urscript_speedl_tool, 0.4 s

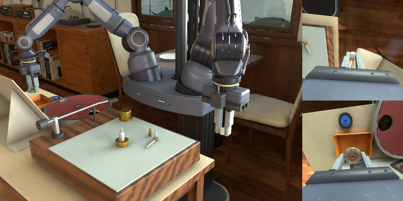R -567 495 1417, 0 100 0, 72 0 -69, 53. L 181 395 761, 0 100 0, 74 0 -67, 17. Base. Camera 593, -1 37 93, 100 3 0

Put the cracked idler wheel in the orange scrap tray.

speedl(in_tool([-0.001, -0.002, 0.015, 0.00, 0.01, 0.00]), a=5) # right
rq_move(158) # right
speedl(in_tool([0.000, 0.001, 0.001, 0.00, 0.00, 0.00]), a=5) # left
rq_move(255) # left
set_base([0.000, 0.000, 0.000])
